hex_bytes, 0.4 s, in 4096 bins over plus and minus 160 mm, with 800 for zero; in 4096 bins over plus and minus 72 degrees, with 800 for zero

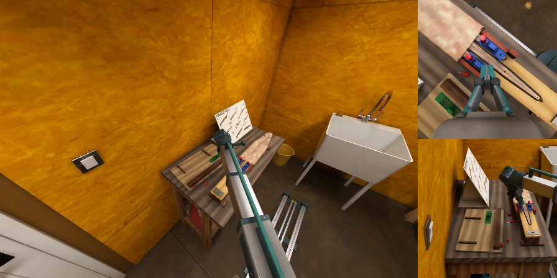R 185 671 626, 52 85 -1, -1 -1 -100, 0. Base. Camera 788, 0 62 79, 100 0 0

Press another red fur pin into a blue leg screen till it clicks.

7D8801843800800800FF0800800800
